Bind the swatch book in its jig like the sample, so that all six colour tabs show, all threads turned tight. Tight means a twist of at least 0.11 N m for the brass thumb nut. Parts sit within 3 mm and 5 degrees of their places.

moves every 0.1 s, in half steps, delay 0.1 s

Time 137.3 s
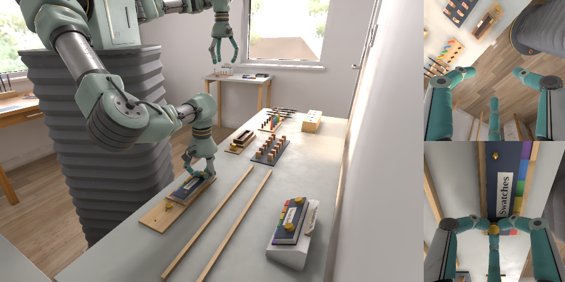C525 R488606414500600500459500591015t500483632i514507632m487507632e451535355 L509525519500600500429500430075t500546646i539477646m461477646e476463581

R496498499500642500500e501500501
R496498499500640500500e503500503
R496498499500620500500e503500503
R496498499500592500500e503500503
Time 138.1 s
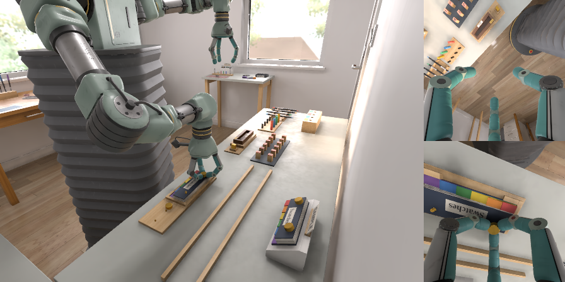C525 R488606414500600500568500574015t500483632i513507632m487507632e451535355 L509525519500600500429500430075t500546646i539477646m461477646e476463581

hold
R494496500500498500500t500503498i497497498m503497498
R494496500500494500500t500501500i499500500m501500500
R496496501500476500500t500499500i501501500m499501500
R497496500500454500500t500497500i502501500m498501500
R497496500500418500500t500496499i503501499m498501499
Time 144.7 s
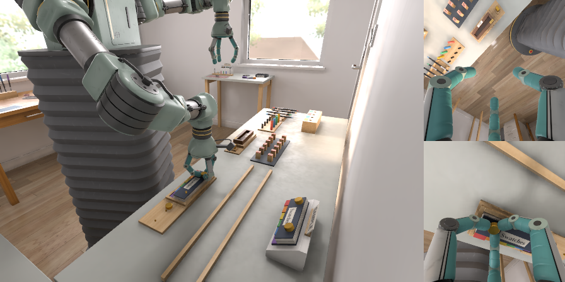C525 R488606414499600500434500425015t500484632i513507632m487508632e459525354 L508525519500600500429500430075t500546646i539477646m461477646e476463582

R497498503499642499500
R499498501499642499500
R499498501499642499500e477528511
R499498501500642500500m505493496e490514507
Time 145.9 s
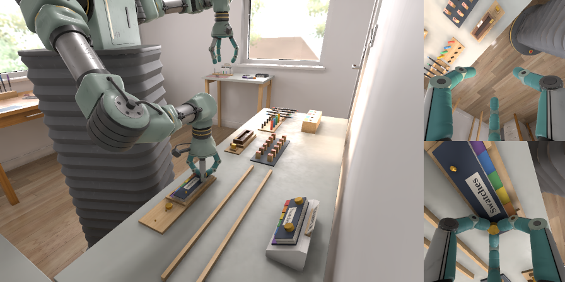C525 R488606414500600500511500599015t500483632i513507631m487507632e451535356 L509525519500600500429500430075t500546646i539477646m461477646e476463581

R496498499500608500500e501500501
R496498499500574500500
R496498499500540500500t500505498i496497497m504495496
Ri495497497m505494496
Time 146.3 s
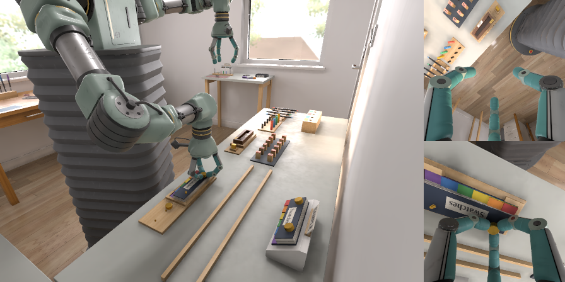C525 R488606414500600500565500576015t500483632i513507631m487507632e451535356 L509525519500600500429500430075t500546646i539477646m461477646e476463581

Rt500506497i495496496
Rm506494495
hold
Rt500503498i497498498m503496497
R497496500500498500500t500501500i499500500m500499500
R497496500500488500500t500498500i501501500m499501500
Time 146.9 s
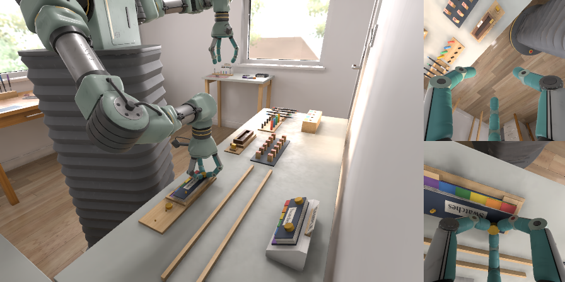C525 R488606414500600500568500573016t500483632i513507631m486507632e451535356 L509525519500600500429500430075t500546646i539477646m461477646e476463582

R497496500500470500500t500497500i503501500m498501500
R499496499500440500500t500497500i503501500m498501500e523474495
R499496499500404500500
R499498499500376500500
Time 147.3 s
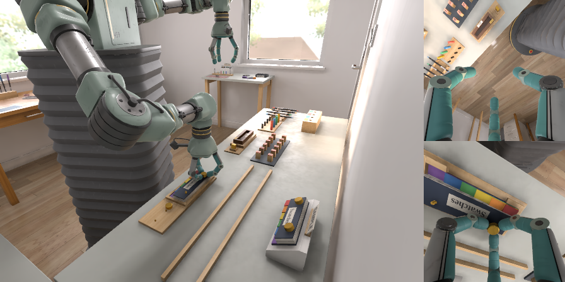C525 R488606414500600500550500586021t500480632i515509632m483509632e452534355 L508525519500600500429500430075t500546646i539477646m461477646e476463581

R499498499501362501500i501501500
R499498499501358501500i502501500m499501500
R499496499501356501500e544450499
R499498499501356499500
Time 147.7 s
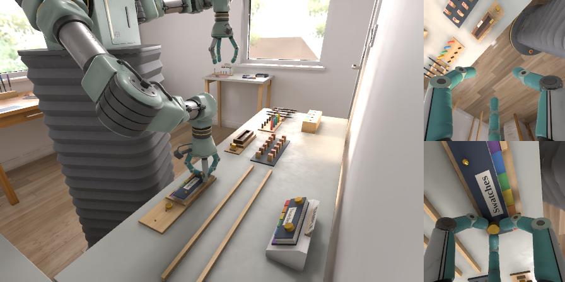C525 R488606414500600500473500596024t500480632i516510632m483509632e458526354 L509525519500600500429500430075t500546646i539477646m461477646e476463581

R499496499501356499500i501500501
R497498500500356500500
R497496500500356500500e545448515
R499498499500356500500
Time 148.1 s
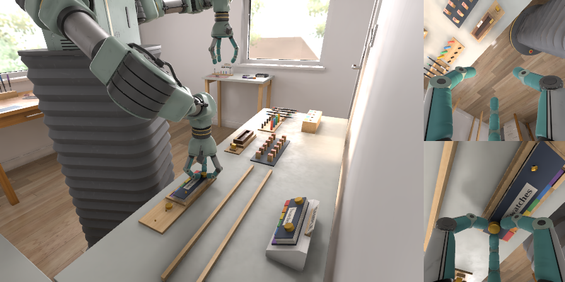C525 R488606414500600500409500542025t500479632i518510633m482510632e465518354 L508525519500600500429500430075t500546646i539477646m461477646e476463581

R499496499500356500500
R499498499500356500500
R499498499500356500500
R499498499501356501500e542450532
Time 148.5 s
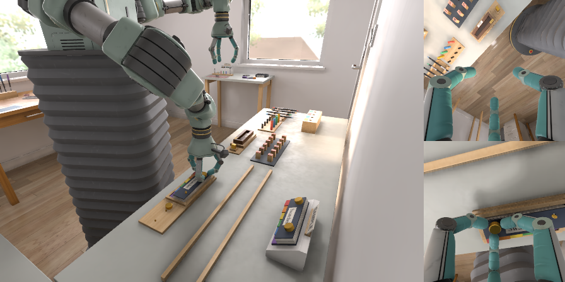C525 R488606414500600500409500459025t500479632i518510633m482510632e472509357 L509525519500600500429500430075t500546646i539477646m461477646e476463581

R499496499500356500500
R499496499500356500500
R499496499500356500500
R499498499500358500500
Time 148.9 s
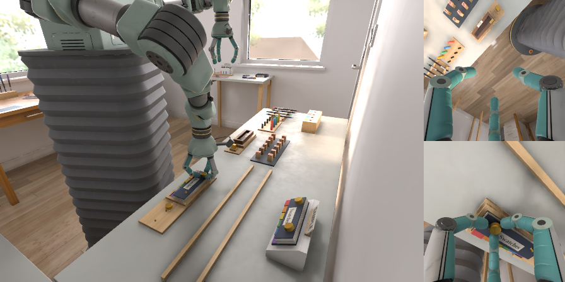C525 R488606414500600500471500404025t500479632i518510633m482510632e479501362 L508525519500600500429500430075t500546646i539477646m461477646e476463582

R499498499500360500500e524468530
R497498497500362500500e515480521
R496496499499362501500e506494509
R496496499500362500500e500500500
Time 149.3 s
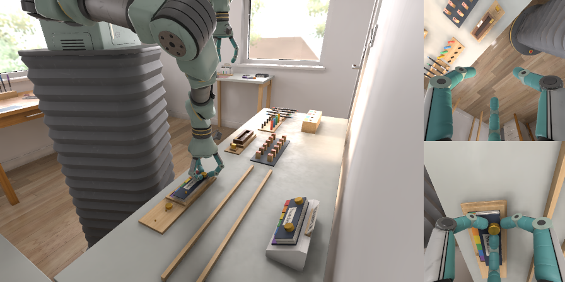C525 R488606414500600500551500414025t500479632i518510633m482510632e484495368 L509525519500600500429500430075t500546646i539477646m461477646e476463582

R497498500500362500500e497506497
R497498497501362501500e500500500
R497498500500362500500e501502504
R499498499500362500500e501502504
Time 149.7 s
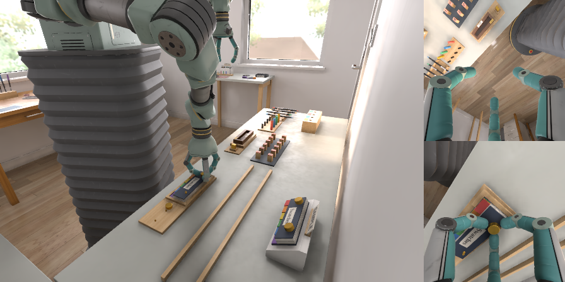C525 R488606414500600500598500478025t500479632i518510633m482510632e484495368 L508525519500600500429500430075t500546646i539477646m461477646e476463582

R497498500500362500500e503498506
R499498499500366500500e507494513
R499498499500384500500e506494509
R499498499500410500500e504496507
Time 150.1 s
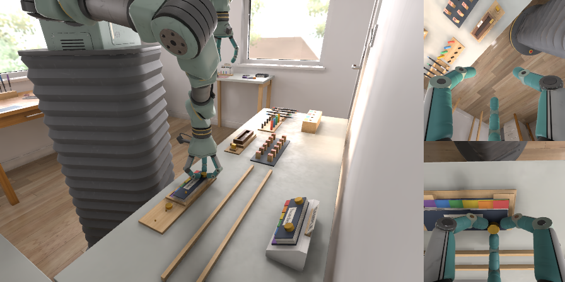C525 R488606414500600500583500555025t500479632i518510633m482510632e484494368 L508525519500600500429500430075t500546646i539477646m461477646e476463582

R497498497500444500500
hold
hold
R497498500
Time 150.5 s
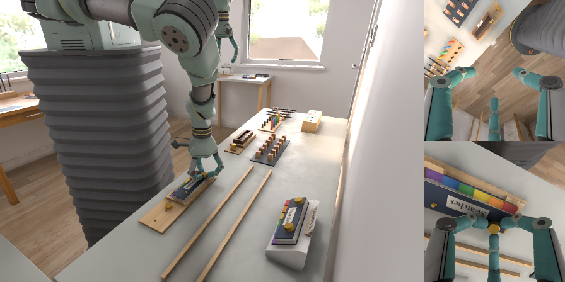C525 R488606414500600500561500579025t500479632i518510633m482510632e485493369 L508525519500600500429500430075t500546646i539477646m461477646e476463582

hold
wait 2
R499498499500502500500t500505500i495498500m504498500
R499498499500506500500
R497498497500522500500t500505500i495497500m504498500
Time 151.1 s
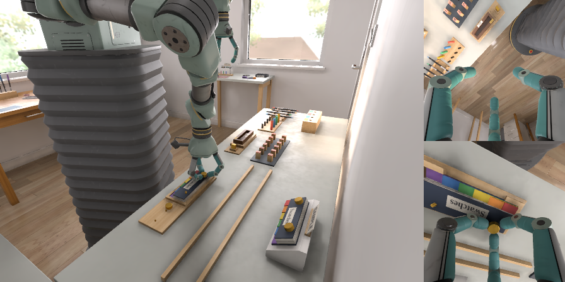C525 R488606414500600500561500579021t500481633i516509633m484509632e485493369 L508525519500600500429500430075t500546646i539477646m461477646e476463582

R497498500500544500500t500498500i495497500m504498500e480530474
R497500500500580500500t500500499i499499499m501500500
R496500499500612500500t500503498i496498497m503498498
R496500496500634500500t500506497i494498495m506496495
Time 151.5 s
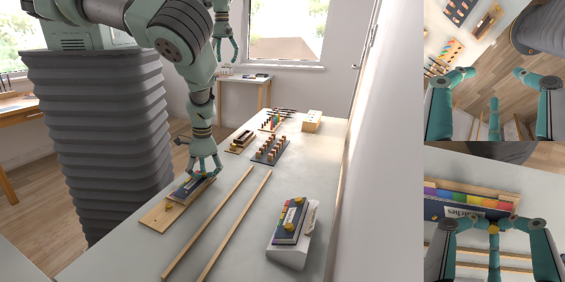C525 R488606415500600500583500556018t500482633i514507633m486508633e482497366 L508525519500600500429500430075t500546646i539477646m461477646e476463582

R496500499500640500500
R496500499499640499500i493497495m506495495
R497498500499638499500t500505497i492496495m507494495
R497498500499638499500
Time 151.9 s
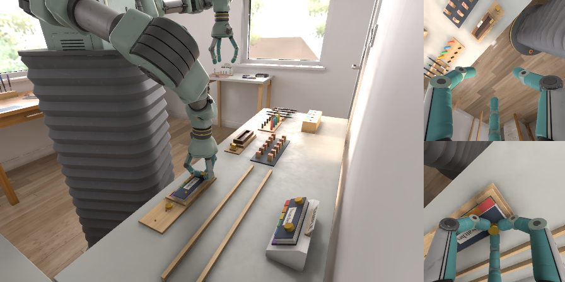C525 R488606414499600500598500478015t500484632i513507632m487509632e476505359 L508525519500600500429500430075t500546646i539477646m461477646e476463582

R497498500500640500500i493497496
R497498500501642499500m507493495
R497498500500642497500
R496498501499642499500
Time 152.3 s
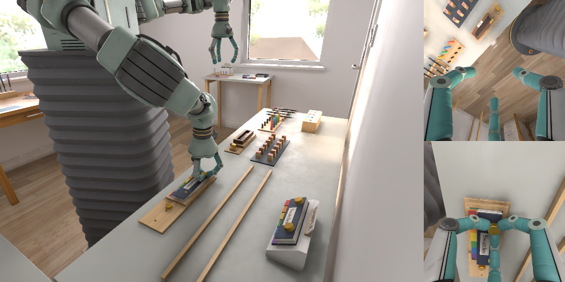C525 R488606414499600500549500413015t500484632i513507632m487508632e469513356 L508525519500600500429500430075t500546646i539477646m461477646e476463582

R496498501499642499500
R496498501500642500500
R496498501500642500500
R497498503500642500500
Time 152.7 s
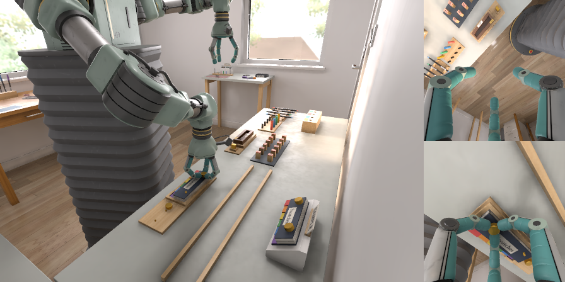C525 R488606414500600500468500405015t500484632i513507632m487508632e462521354 L508525519500600500429500430075t500546646i539477646m461477646e476463582

R497498503499642499500
R497498503499642499500
R497498503499642499500m506492495
R497498503500642500500
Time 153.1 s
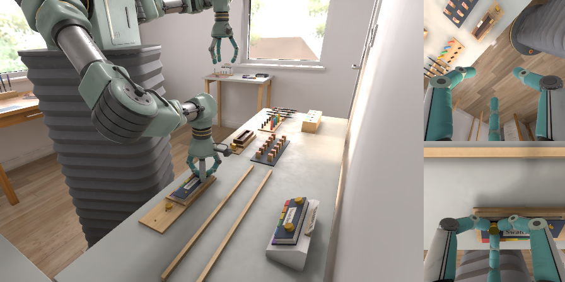C525 R488606414500600500408500461015t500484632i513507632m487508632e456529354 L508525519500600500429500430075t500546646i539477646m461477646e476463582

R497498503500642500500e480528511
R499498501500642500500e493512507
R499498501499642499500e504500504
R499498501499644499500e504500504
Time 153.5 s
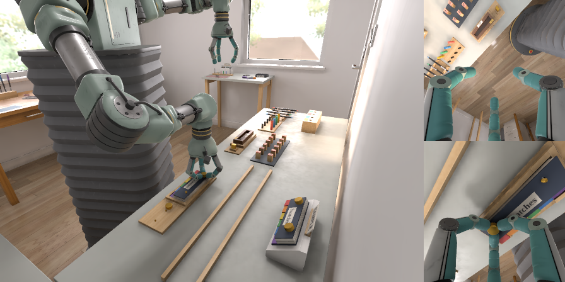C525 R488606414500600500410499543015t500483632i512507632m486507632e451535355 L508525519500600500429500430075t500546646i539477646m461477646e476463581

R500498500499644499500e504500504
R500498500500644500500e503500503
R500498500500642500500e503500503
R499498499500642500500e503500503
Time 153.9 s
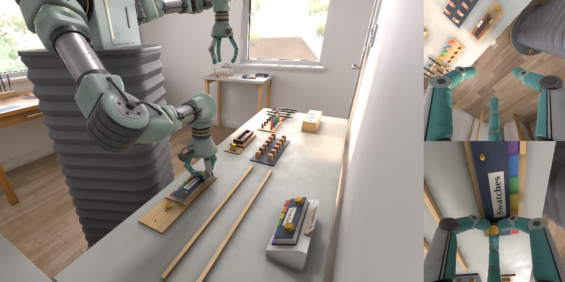C525 R488606414500600500472500596015t500483632i512507632m486507632e451535356 L508525519500600500429500430075t500546646i539477646m461477646e476463581

R499498499500640500500e503500503
R499498499500620500500e503500503
R499498499500594500500e503500503
R496498499500556500500t500504499i496500499m505494496
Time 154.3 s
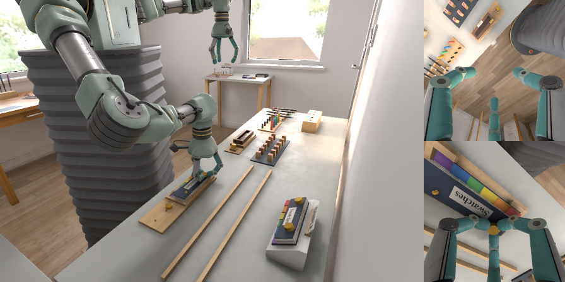C525 R488607414500600500548500588015t500483632i512507632m486507632e451535356 L509525519500600500429500430075t500546646i539477646m461477646e476463581

R496498499500528500500
hold
Rt500504498i496499498
Rt500505497i495498497m506494495
